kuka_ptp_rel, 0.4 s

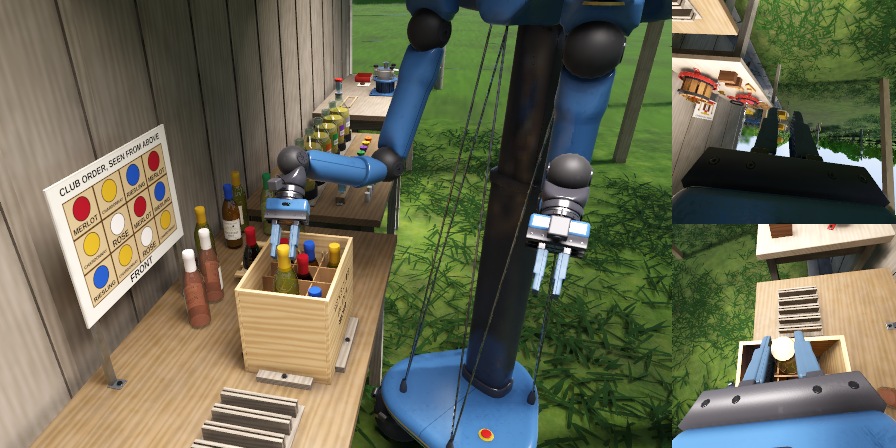R joints 1 16 96 31 -78 138, 639 -113 345, 51 49 -70, 70 -71 1, 30. L joints 26 -11 142 0 -79 0, 444 391 433, 71 34 -62, -43 90 0, 20. Torso joints 812. Base. Camera 1138 699 922, -55 -69 -47, -77 63 -2

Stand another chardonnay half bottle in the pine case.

R: PTP_REL {A1 0.07, A2 -1.91, A3 -10.94, A4 2.08, A5 10.91, A6 -7.11}
R: GRIP(16.9)
